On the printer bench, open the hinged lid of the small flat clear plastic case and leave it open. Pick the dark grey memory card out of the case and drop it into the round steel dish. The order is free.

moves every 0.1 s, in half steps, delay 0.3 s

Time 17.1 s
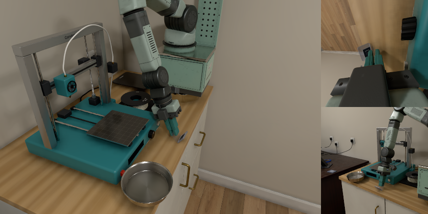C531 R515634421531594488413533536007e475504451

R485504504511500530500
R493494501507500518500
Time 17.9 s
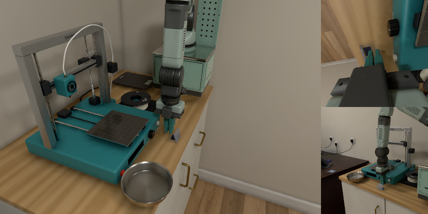C531 R510633423500600500408500539007e514495441

R512510508495496491500
R523518515493492482500
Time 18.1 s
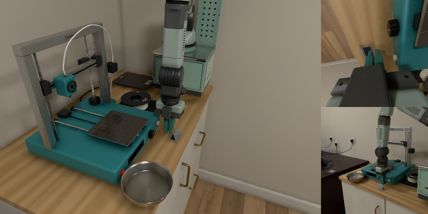C531 R510633423500600500408500539007e514495441

R521520517492492481500
R514518514492496481500
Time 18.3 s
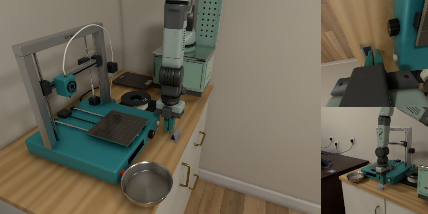C531 R511634423503600499407503538007e511495441

R509516511496500488500
R504514505
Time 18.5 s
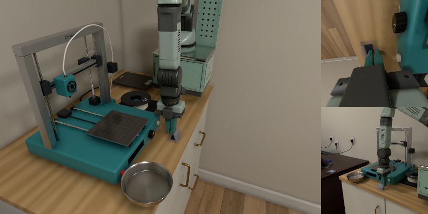C531 R514636425510599496407511535007e503497441

R503510500
R500508500
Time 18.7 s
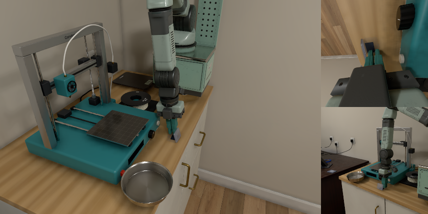C531 R515637426515599495407516534007e498498442

hold
hold
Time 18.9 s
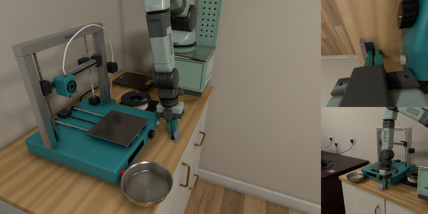C531 R515639427515599494407516534007e496501442

R504502499500500500526
R509500495501500502500
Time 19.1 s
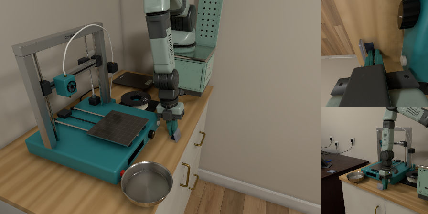C531 R515639427515599494407516534007e496501441

R515500493503500503500
R513502494502500506500
R507504499503500507500
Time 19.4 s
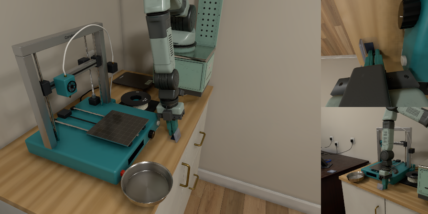C531 R516639426515599494407516534009e496501441

R504504499505500509500
R503504500
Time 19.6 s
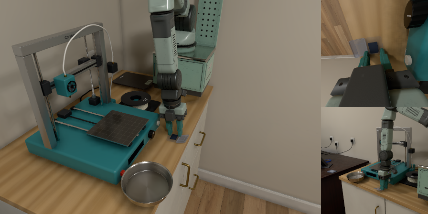C531 R517639426513599495407513535033e501500440

R503504500500500503500
hold
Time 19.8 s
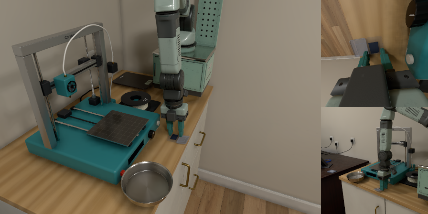C531 R518639425509600497407510535033e506500439

hold
R501504502502500499488
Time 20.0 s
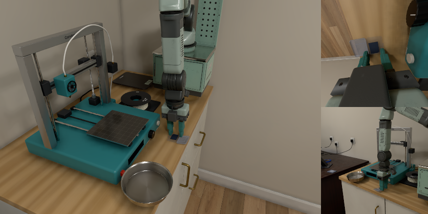C531 R518639425508600497407509535033e507500439

hold
hold
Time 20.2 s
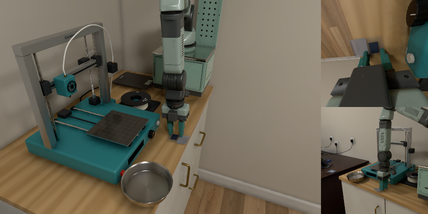C531 R518639425508600496407509535033e508499439

hold
hold
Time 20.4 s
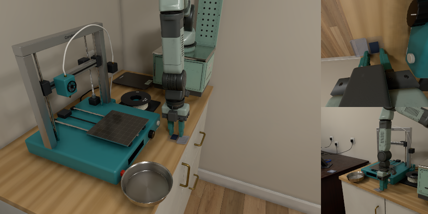C531 R518639425509600497407509535023e507500439

hold
R498498501
R499490498
R495472491500500503500
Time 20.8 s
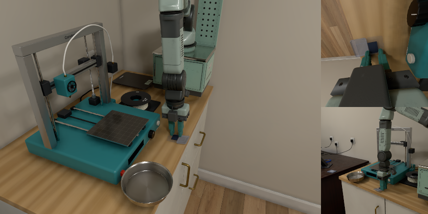C531 R518639425509600497407509535023e507500439

R491458479
R482450453501500502500
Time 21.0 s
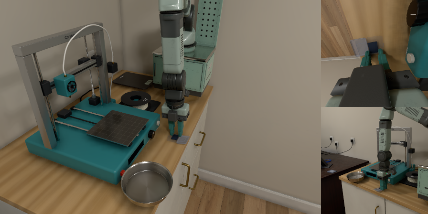C531 R518638425509600497407509535023e507499439

R471452429503500503500
R465458412
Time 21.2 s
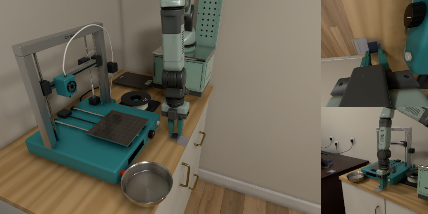C531 R517633423508600497407508535023e509495441

R464468408501500504500
R463478406e513518484
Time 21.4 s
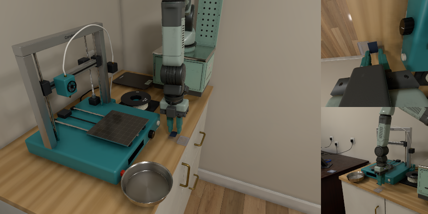C531 R514628416507600498406507535023e510492443

R463482406501500504500e509528480
R462488405e501538476
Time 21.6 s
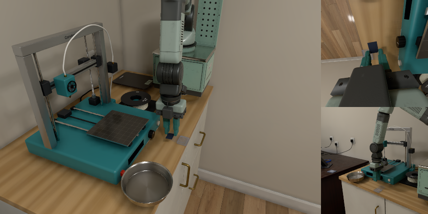C531 R510625407506600498406506535023e511492443

R464494404500500503500e496548473
R463500406500500503500
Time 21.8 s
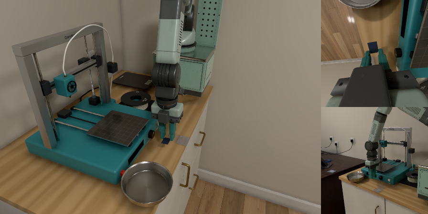C531 R506623397505600499406505535023e512495441

R462506405501500504500
R463518409
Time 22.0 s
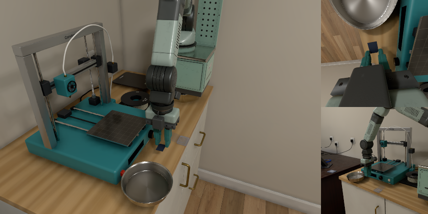C531 R502622387504600499406504535023e512500438

R466528410500500503500
R472538430500500503500
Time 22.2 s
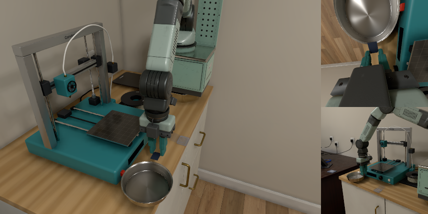C531 R498622377502600500406502535023e511507434

R481544451
R489540473
